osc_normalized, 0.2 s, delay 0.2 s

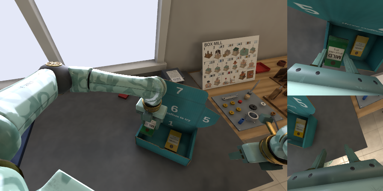R 432 -193 151, 24 12 -96, 50 -87 1, 57. L 442 146 111, 0 1 -100, -1 -100 -1, 54. Base. Head 25 46. Camera 128 33 630, 63 29 -72, 42 -91 0

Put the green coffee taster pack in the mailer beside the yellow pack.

[0.000, 0.000, 0.000, 0.000, 0.000, 0.000, -0.04, 0.013, -0.025, -0.234, 0.000, 0.000, 0.000, 0.05, 0.000, 0.000, 0.000, 0.000, 0.000]
